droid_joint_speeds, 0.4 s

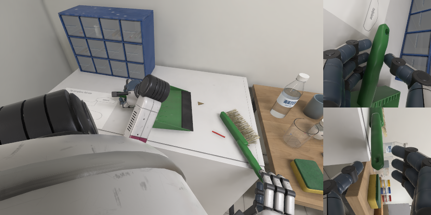R joints 75 26 66 112 -53 59 -64, 532 83 797, 73 68 -4, 7 -2 100, 46, tips 0 -32 145, 23 31 147, 0 31 147, -23 31 147. L joints 16 8 -146 131 -45 105 19, 321 605 840, -17 79 -58, 30 61 74, 21, tips 0 20 144, 23 -18 146, 0 -19 146, -23 -12 146. Torso joints 130. Camera 182 71 1272, 36 63 -69, 86 -50 0

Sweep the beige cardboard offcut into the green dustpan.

[-0.03, -0.09, 0.06, -0.09, 0.04, -0.04, -0.03, 0.63, 0.000, 0.000, 0.000, 0.000, 0.000, 0.000, 0.000, 0.000, 0.000, 0.000, 0.000, 0.000, 0.00, 0.00, 0.00, 0.00, 0.00, 0.00, 0.00, 0.95, 0.000, 0.000, 0.000, 0.000, 0.000, 0.000, 0.000, 0.000, 0.000, 0.000, 0.000, 0.000, 0.002]
